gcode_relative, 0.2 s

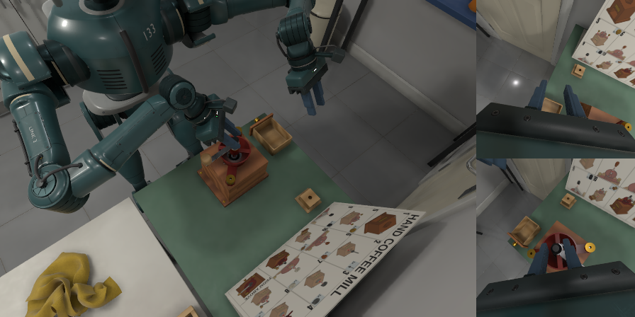R 410 118 210, 37 48 -80, 79 -61 0, 30. L 461 343 242, 52 14 -84, 27 -96 0, 34. Base. Camera 731 -138 849, -37 31 -87, 58 81 4

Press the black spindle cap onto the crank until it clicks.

G4 P0
